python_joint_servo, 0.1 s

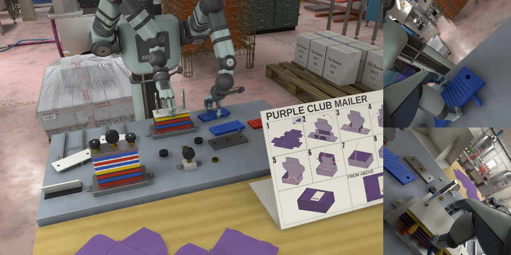R joints 144 -12 47 125 41 9 37, 421 -3 93, -1 0 -100, 100 -1 -1, 56, tips 12 5 104, 20 74 105, 5 74 105, -9 37 47. L joints 127 -2 -6 106 -22 -55 -156, 359 198 14, 1 0 -100, 97 24 0, 53, tips 12 -6 104, 20 -71 105, 5 -72 105, -8 -34 54. Torso joints 668. Base. Camera 1526 -210 648, -84 22 -49, 28 96 -4
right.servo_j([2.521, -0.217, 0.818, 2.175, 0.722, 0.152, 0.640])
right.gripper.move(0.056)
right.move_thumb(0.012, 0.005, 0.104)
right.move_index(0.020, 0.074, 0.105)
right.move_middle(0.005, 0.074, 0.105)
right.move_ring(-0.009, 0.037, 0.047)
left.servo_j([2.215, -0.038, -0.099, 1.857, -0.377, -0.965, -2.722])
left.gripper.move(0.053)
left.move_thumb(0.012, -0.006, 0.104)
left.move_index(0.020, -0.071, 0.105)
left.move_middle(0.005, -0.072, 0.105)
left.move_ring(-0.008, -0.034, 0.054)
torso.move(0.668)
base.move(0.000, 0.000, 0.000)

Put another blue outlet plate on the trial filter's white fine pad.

right.servo_j([2.509, -0.226, 0.813, 2.177, 0.723, 0.167, 0.649])
right.gripper.move(0.041)
right.move_thumb(0.014, 0.024, 0.102)
right.move_index(0.020, 0.064, 0.105)
right.move_middle(0.005, 0.064, 0.104)
left.servo_j([2.216, -0.038, -0.100, 1.858, -0.377, -0.965, -2.722])
left.gripper.move(0.037)
left.move_thumb(0.013, -0.025, 0.102)
left.move_index(0.020, -0.061, 0.104)
left.move_middle(0.005, -0.063, 0.103)
left.move_ring(-0.008, -0.034, 0.052)
